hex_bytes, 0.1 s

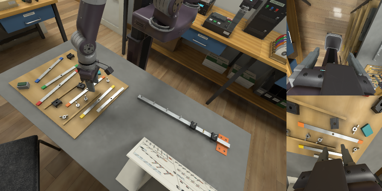R -153 526 400, 0 100 -1, 12 1 99, 43. L 506 271 684, 0 100 0, -57 0 -82, 94. Base. Camera 593, 13 81 57, 99 -16 0

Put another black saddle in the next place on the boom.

8E581B80A7F78038678AC800800800800800800000800800800
